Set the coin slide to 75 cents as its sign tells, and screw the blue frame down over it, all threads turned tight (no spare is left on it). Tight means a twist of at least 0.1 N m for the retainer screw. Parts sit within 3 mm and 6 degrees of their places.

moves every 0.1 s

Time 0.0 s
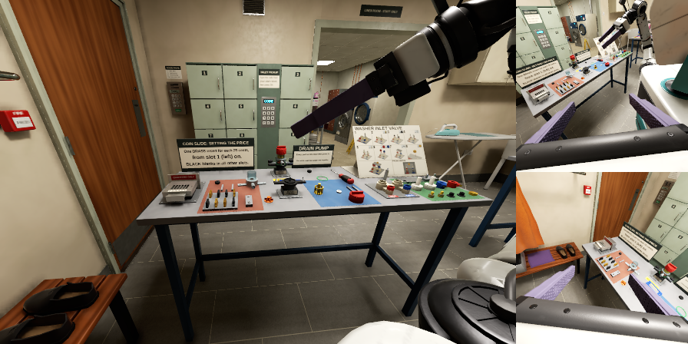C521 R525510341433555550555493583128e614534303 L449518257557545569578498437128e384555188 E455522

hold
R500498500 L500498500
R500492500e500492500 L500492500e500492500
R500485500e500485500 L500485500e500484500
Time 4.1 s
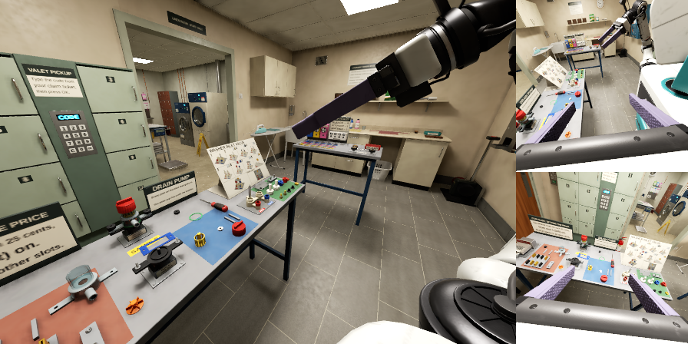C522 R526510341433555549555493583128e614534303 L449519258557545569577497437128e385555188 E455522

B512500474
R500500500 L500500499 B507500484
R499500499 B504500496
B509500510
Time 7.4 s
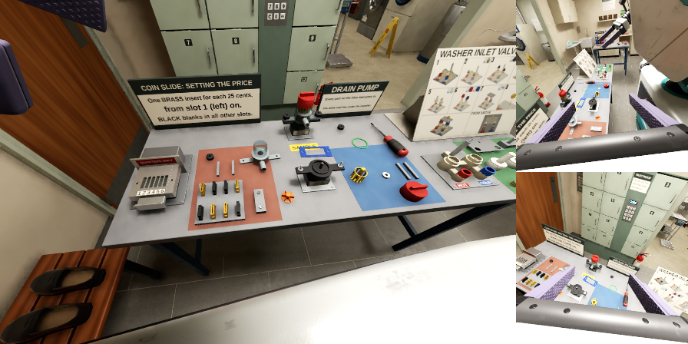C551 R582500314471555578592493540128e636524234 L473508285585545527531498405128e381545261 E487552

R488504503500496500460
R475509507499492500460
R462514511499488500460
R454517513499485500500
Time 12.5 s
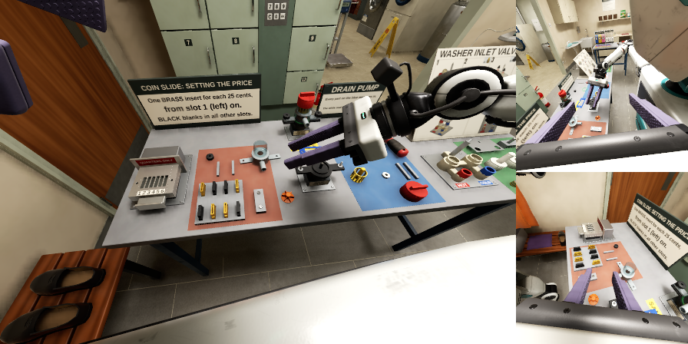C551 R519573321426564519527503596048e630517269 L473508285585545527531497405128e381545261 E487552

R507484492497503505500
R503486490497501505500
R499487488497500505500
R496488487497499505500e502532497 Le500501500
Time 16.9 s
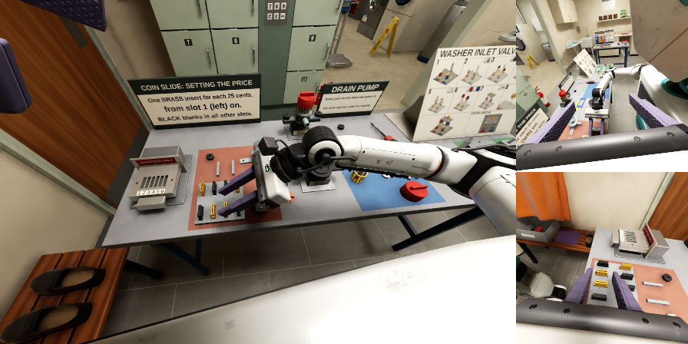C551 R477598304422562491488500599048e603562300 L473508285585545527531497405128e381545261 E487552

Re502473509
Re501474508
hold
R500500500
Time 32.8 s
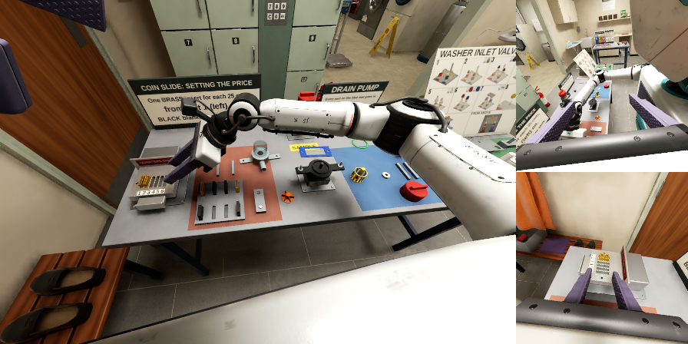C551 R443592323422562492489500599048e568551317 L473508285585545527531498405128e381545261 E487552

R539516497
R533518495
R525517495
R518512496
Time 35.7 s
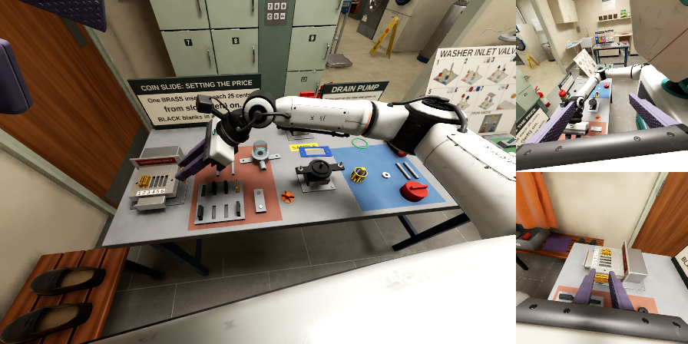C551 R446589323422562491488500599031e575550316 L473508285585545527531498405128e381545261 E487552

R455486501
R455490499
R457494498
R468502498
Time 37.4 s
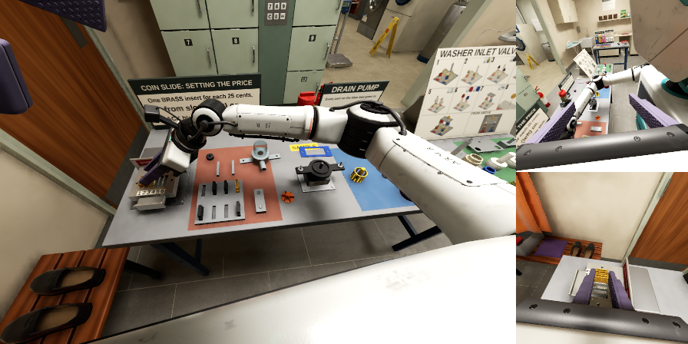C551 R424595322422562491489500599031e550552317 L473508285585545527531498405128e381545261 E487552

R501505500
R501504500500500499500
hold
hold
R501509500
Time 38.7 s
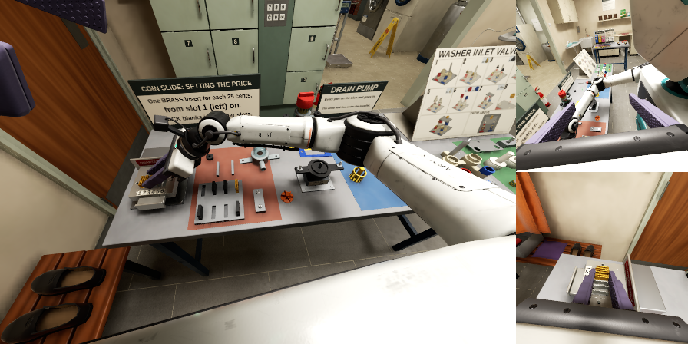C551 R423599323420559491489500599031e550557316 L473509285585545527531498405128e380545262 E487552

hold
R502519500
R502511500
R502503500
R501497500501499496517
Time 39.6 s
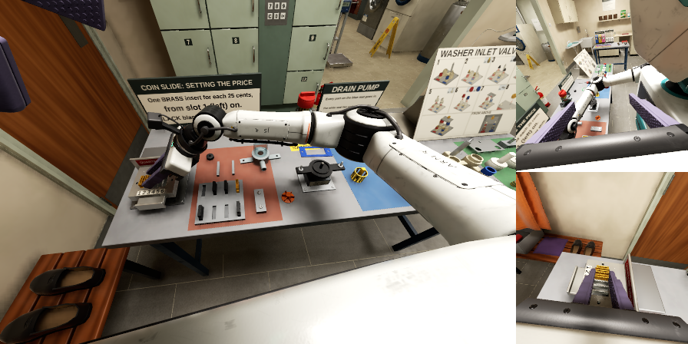C551 R424599322423563491488500599031e550554316 L473508285585545527531497405128e381545261 E487552

hold
hold
hold
R500498500
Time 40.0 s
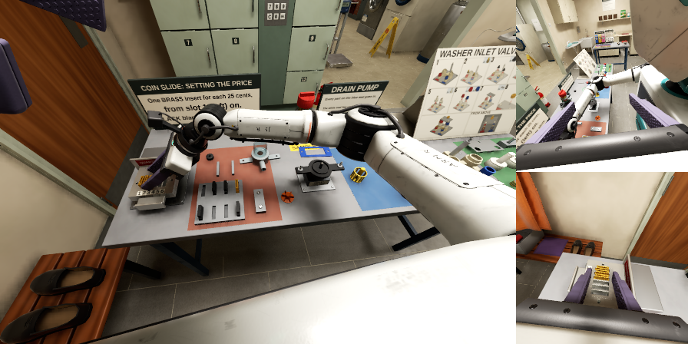C551 R424598322423563491488500599048e550554316 L473508285585545527531498405128e381545261 E487552

R502489500
R507480501
R521483502e522488504
R535491503
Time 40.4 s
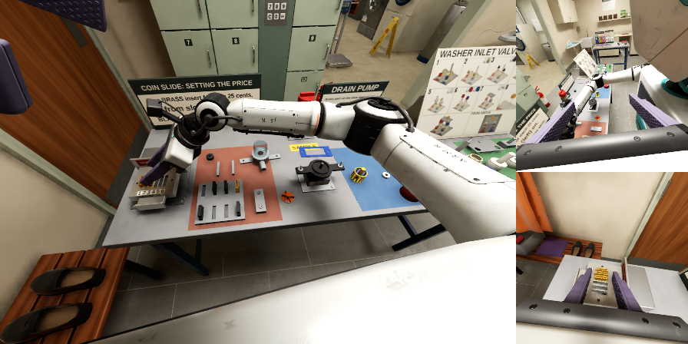C551 R428592323423563491488500599048e555550318 L473509285585545527531497405128e381545261 E487552

R544499498
R546505489
R541511478
R533514471
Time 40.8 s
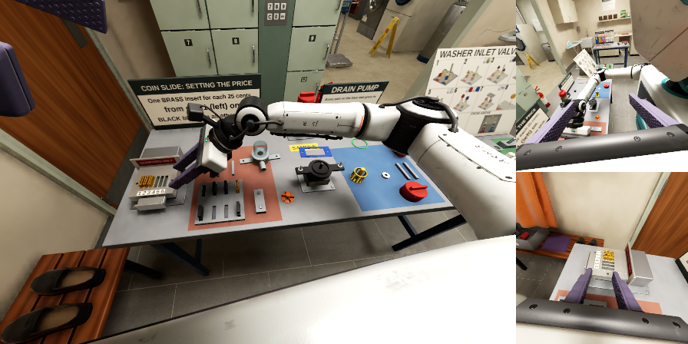C551 R447593318423563492489499599048e574550316 L473509285585545527531498405128e381545261 E487552

R528516468
R526516468499500500500
R521512473
R516509480
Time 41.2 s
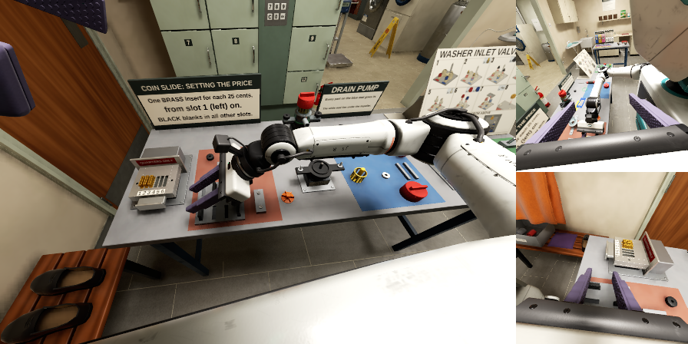C551 R458599305422562492489500599048e585554313 L473509285585545527531497405128e381545261 E487552

R508505489500499500500
hold
hold
hold
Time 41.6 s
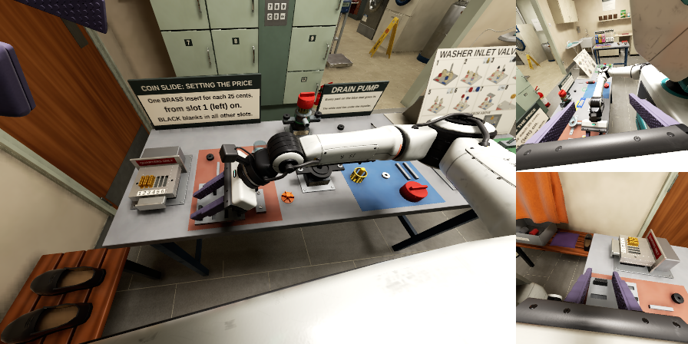C551 R460600303422562491488500599048e588554312 L473509285585545527531497405128e381545261 E487552

R500506500
R500512500
R500515500e500505499
R500513500e500505499
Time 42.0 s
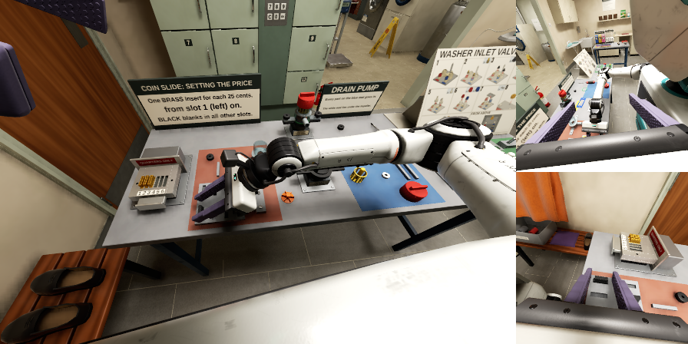C551 R460604303422562491488500599048e587556311 L473509285585545527531498405128e381545261 E487552

R500508500e501504499
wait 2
R500500500500500500460
R500500500500500500460
R500500500500500500460
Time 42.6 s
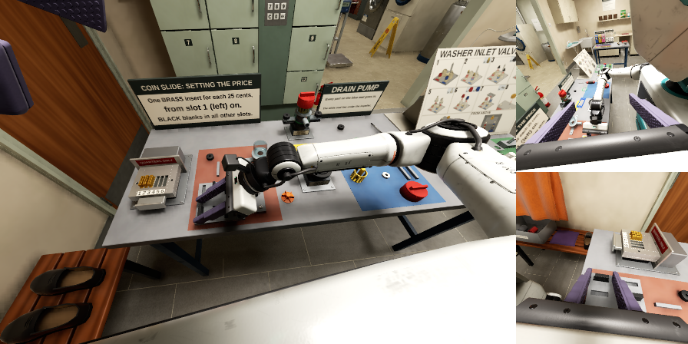C551 R460606303422562491488500599048e587557311 L473509285585545527531498405128e381545261 E487552

hold
hold
R500500500500500500468
R500498501
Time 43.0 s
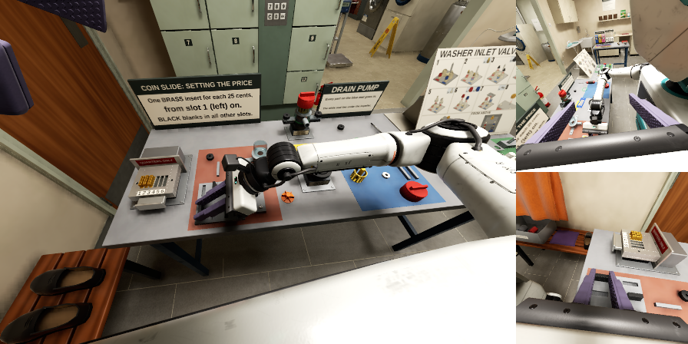C551 R460606303422562491488500599031e587557311 L473509285585545527531498405128e381545261 E487552

R500488501
R499478501
R495473506
R489474513
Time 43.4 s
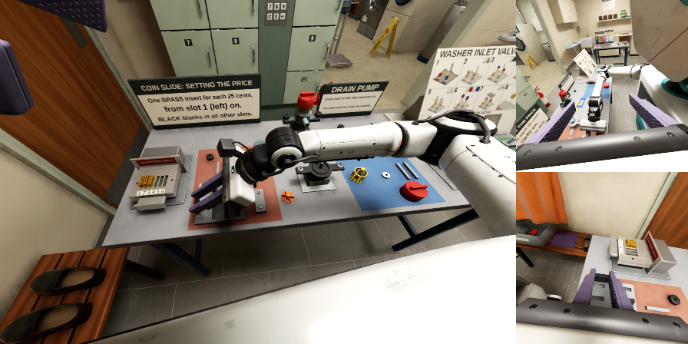C551 R459597305422562491488500599031e587553312 L473509285585545527531498405128e381545261 E487552

R480477524e480485510
R472480532
R465482533
R460485529
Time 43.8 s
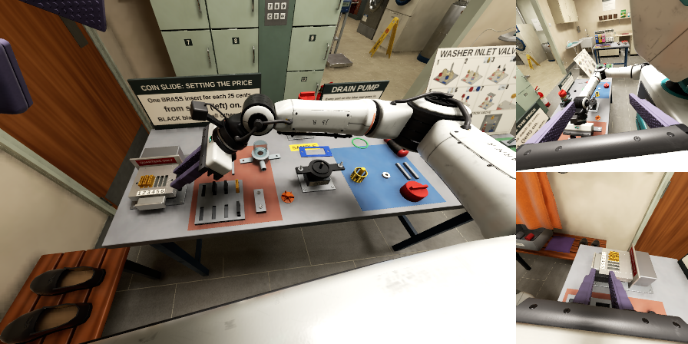C551 R446589317423562490487500599031e575548316 L473508285585545527531498405128e381545261 E487552

R456489520
R455493513
R463500507
R475506504
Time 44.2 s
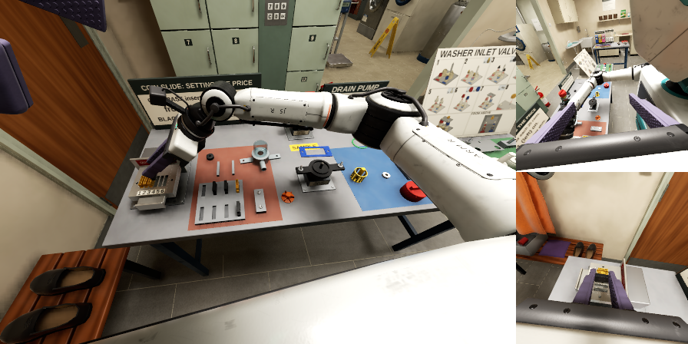C551 R429587322423563490488500599031e557547318 L473508285585545527531498405128e381545261 E487552

R488511502
R497512501
R500508500
hold
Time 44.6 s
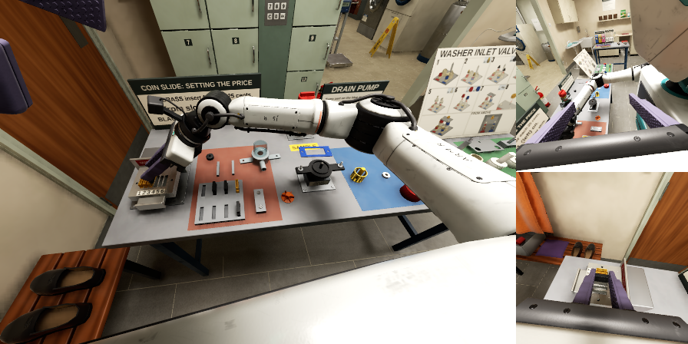C551 R427590323422562491488500599031e553550317 L473508285585545527531498405128e381545261 E487552

R500501500
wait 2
R501504500
R501507500500500499500
R501509501
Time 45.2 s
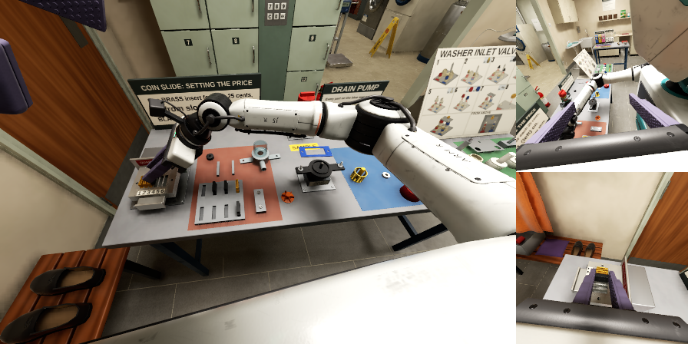C551 R427592323423563491488500599031e553550317 L473508285585545527531498405128e381545261 E487552

R500508500
R500508500
R500507500
hold
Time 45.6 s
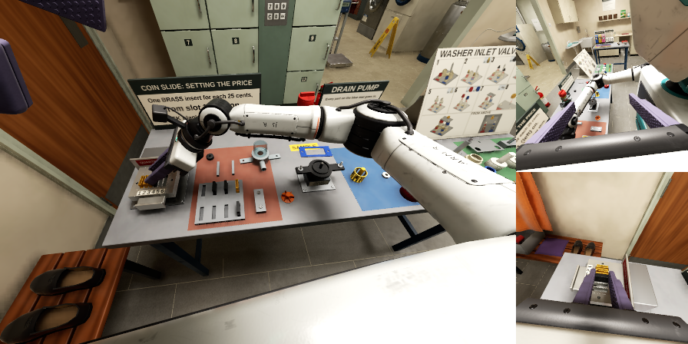C551 R427595323422562491488500599031e553552317 L473508285585545527531498405128e381545261 E487552

R501505500
hold
hold
R501506500
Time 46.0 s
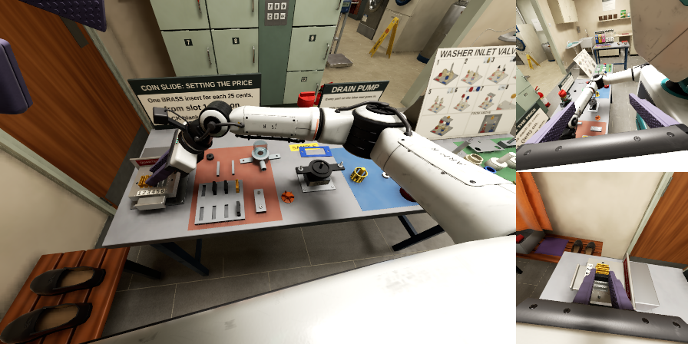C551 R427596323423563491488500599031e553553317 L473508285585545527531498405128e381545261 E487552

R501511500
R501509500
hold
hold
R501499500
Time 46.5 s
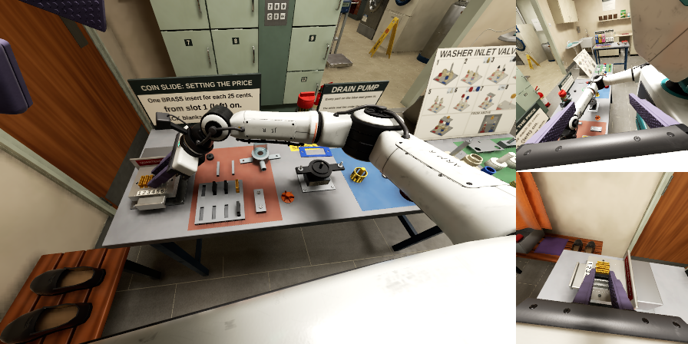C551 R427599323422562491488500599031e553554317 L473508285585545527531498405128e381545261 E487552

R501497500500500499517
R501496500
hold
hold
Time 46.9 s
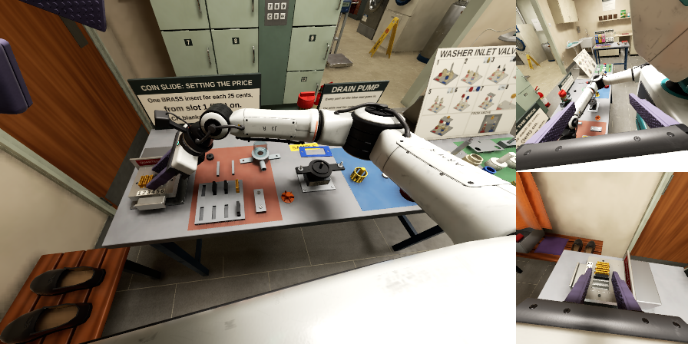C551 R427598323423563491488500599048e553553317 L473508285585545527531498405128e381545261 E487552

R500498500
R502490500
R505482501
R516482502
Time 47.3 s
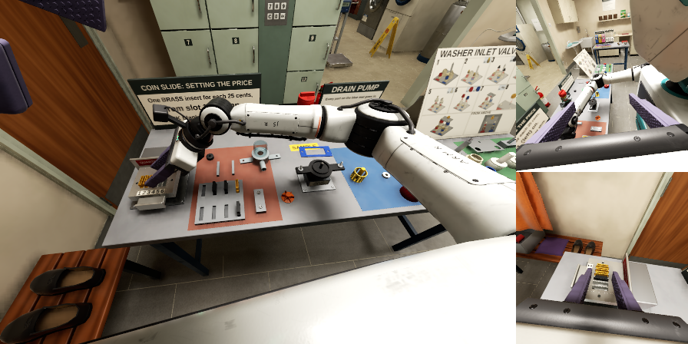C551 R428594323423563491488500599048e554551317 L473508285585545527531498405128e381545261 E487552

R529489503
R539497503
R544504502e543499497
R544510500
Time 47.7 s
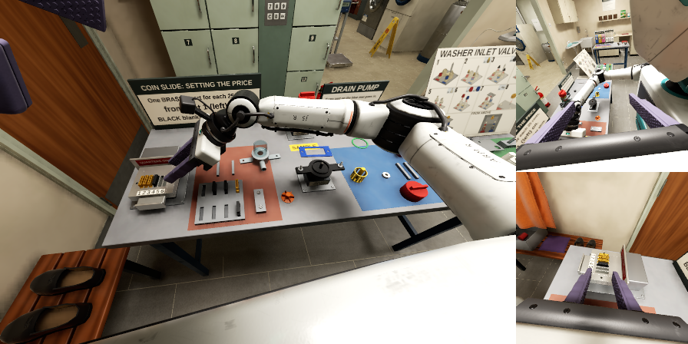C551 R444592324423563491488500599048e570550317 L473508285585545527531498405128e381545261 E487552

R541513498499500501500
R538516496
R535516496
R528513497
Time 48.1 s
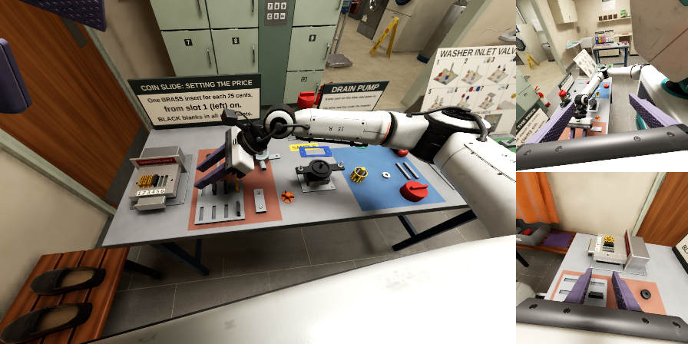C551 R462598323422562491489500599048e589554311 L473508285585545527531497405128e381545261 E487552

R521509498
R511505499
hold
hold
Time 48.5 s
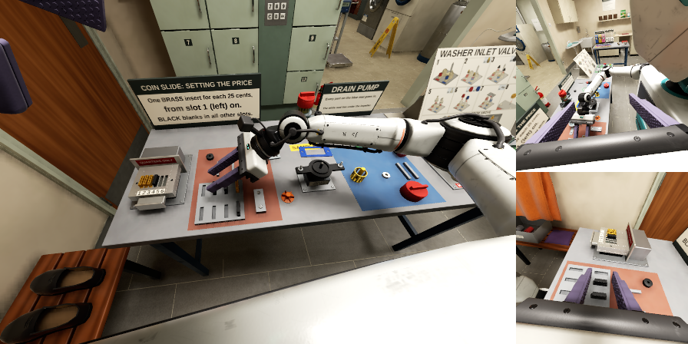C551 R466600322422562491489500599048e591554310 L473508285585545527531498405128e381545261 E487552

R500500500
R500501500
R500506500
R500512500
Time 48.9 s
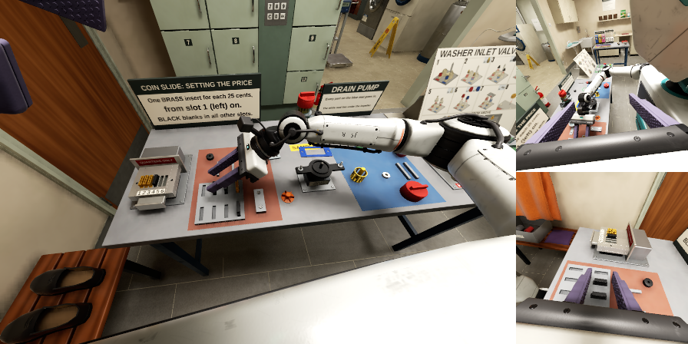C551 R466601322422562491489500599048e591555310 L473508285585545527531498405128e381545261 E487552

R500514500
R500512500
R500508500
hold
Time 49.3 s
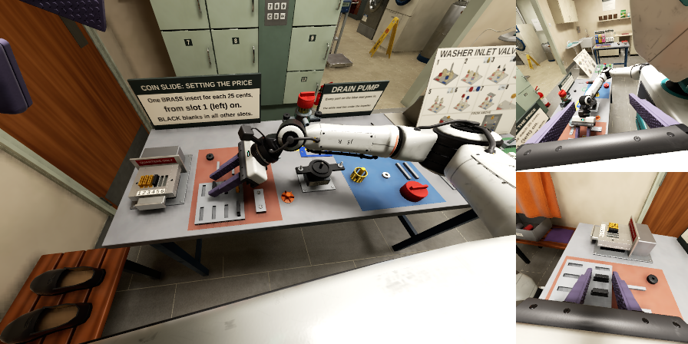C551 R466606322422562491488500599048e591557309 L473508285585545527531498405128e381545261 E487552

hold
R500499500500500500460
R500499500500500500460
R500500500500500500460
hold
R500500500
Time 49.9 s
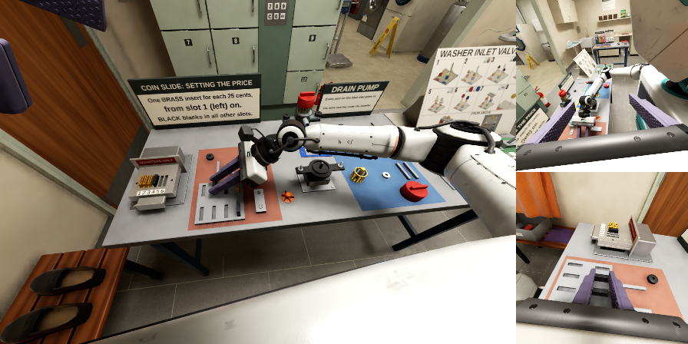C551 R466606322422562491488500599031e591557309 L473508285585545527531498405128e381545261 E487552

R500500500500500500469
R500498500
R500489500
R499479501
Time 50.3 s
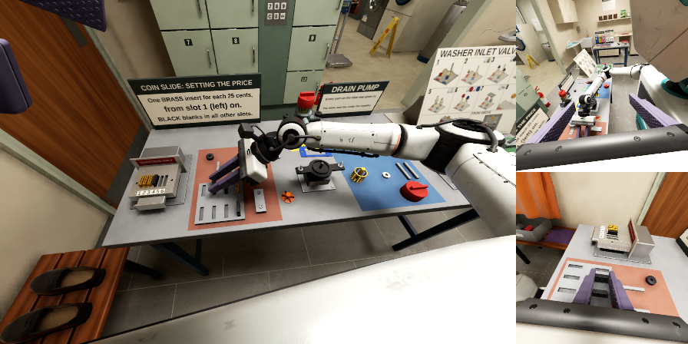C551 R466603322422562491489500599031e591556309 L473508285585545527531498405128e381545261 E487552

R494474501
R486474501
R473476502
R462479503
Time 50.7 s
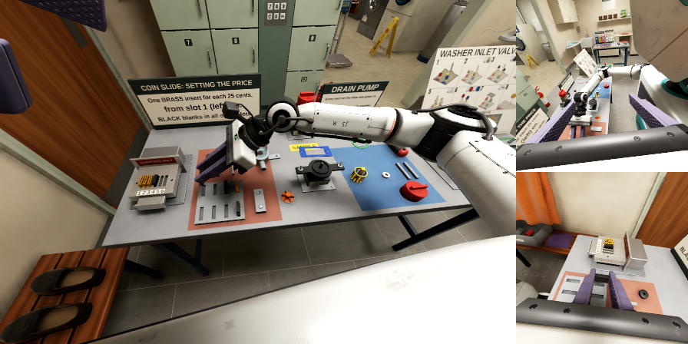C551 R458592323422562490488501599031e586552313 L473508285585545527531498405128e381545261 E487552

R456482503e458488514
R454485502
R453488500
R456492499501501501500
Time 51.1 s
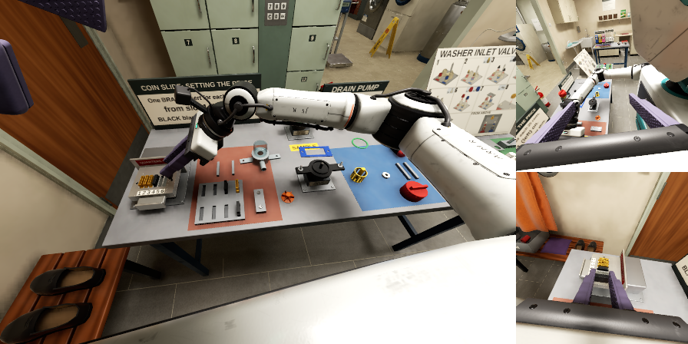C551 R438586323423563490488501599031e566548318 L473508285585545527531498405128e381545261 E487552

R467500499
R479508499
R490512500
R497511500
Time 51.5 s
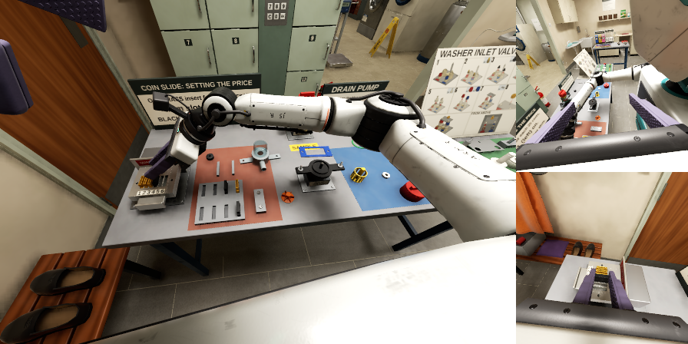C551 R430589323422562491489500599031e556549318 L473508285585545527531498405128e381545261 E487552

R500507500
R501503500
hold
hold
R500503500500499499500
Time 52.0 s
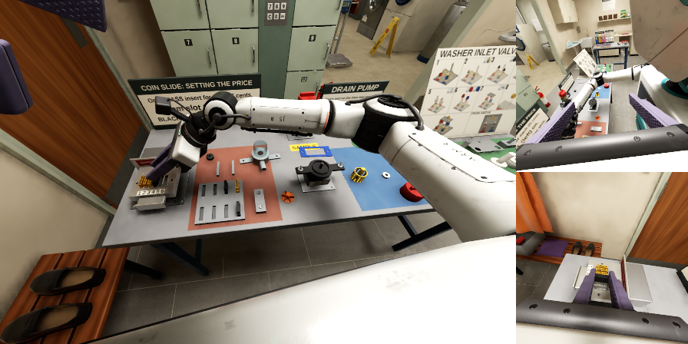C551 R430591323422562491489500599031e557550318 L473508285585545527531498405128e381545261 E487552

R500507500
R500509500500500499500
R500508500
R500507500
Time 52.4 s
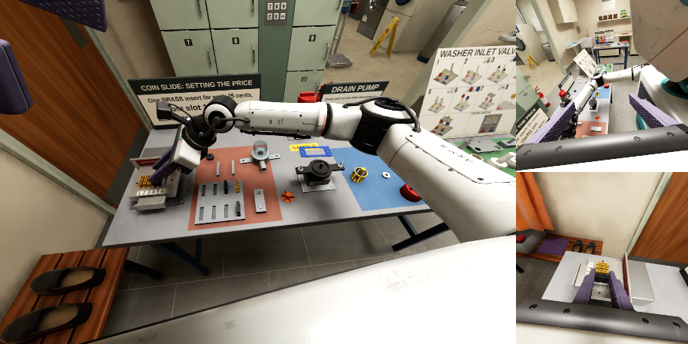C551 R430594323423563491488500599031e556551317 L473508285585545527531498405128e381545261 E487552

R500507500
R500505500
R501504500
hold
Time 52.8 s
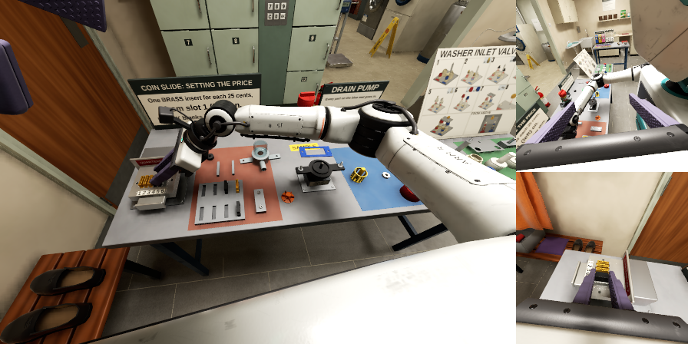C551 R430596323423563491488500599031e556552317 L473508285585545527531498405128e381545261 E487552

hold
R501506500
R501511500
R501509500
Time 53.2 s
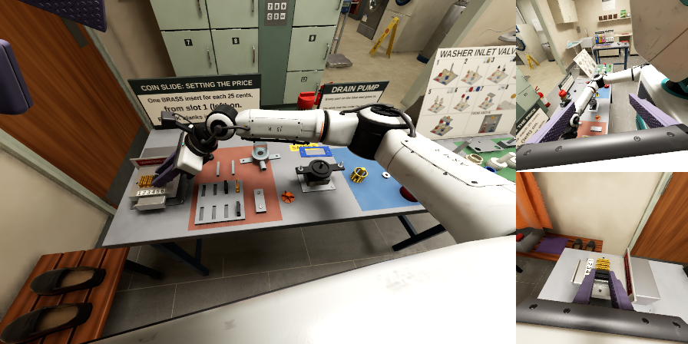C551 R430599323423563491488500599031e556553317 L473508285585545527531498405128e381545261 E487552

hold
R501502500
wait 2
R501499500
R501497500500500499517
R501496500
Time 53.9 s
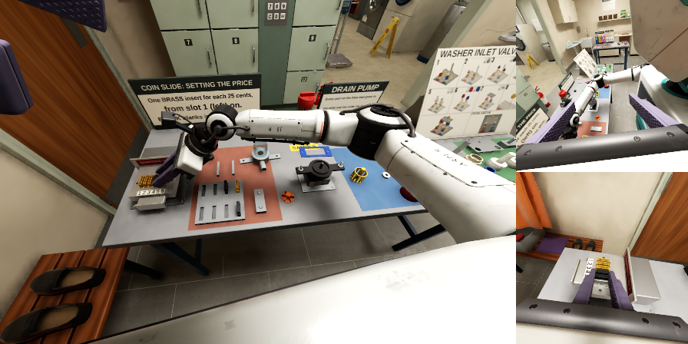C551 R430598323423563491488500599031e556553317 L473509285585545527531497405128e381545261 E487552

hold
hold
hold
hold
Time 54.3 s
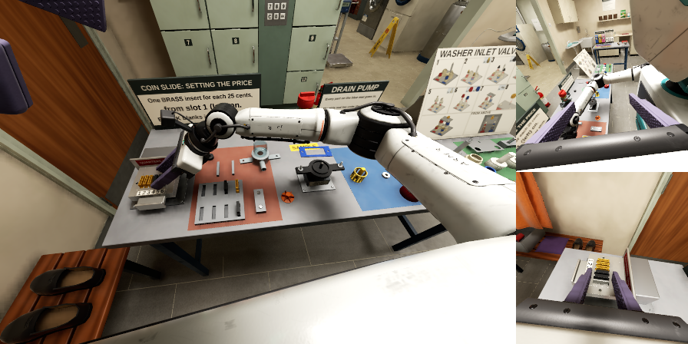C551 R430598323423563491488500599048e556553317 L473508285585545527531498405128e381545261 E487552

R500498500
R502489500
R507480501
R521482503
